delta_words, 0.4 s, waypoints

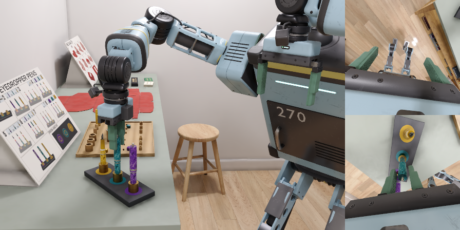R -146 389 894, 0 100 0, 37 0 93, 29. L 259 201 757, 0 100 0, -71 0 71, 110. Base. Camera 526, 1 32 95, 100 -2 0

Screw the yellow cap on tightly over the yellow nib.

R left 7 up 57 away 22 ccw 1 L right 0 B500500500
